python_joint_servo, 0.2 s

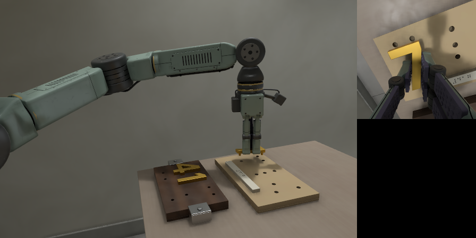R joints -43 103 90 77 77 93 -7, 824 39 62, 0 0 -100, -46 -89 0, 12. Torso joints 561. Camera 452 -486 320, 30 92 -26, 94 -33 -8
arm.servo_j([-0.747, 1.804, 1.575, 1.338, 1.343, 1.618, -0.122])
arm.gripper.move(0.012)
torso.move(0.561)

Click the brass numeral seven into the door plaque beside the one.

arm.servo_j([-0.801, 1.835, 1.541, 1.470, 1.309, 1.625, -0.207])
arm.gripper.move(0.000)
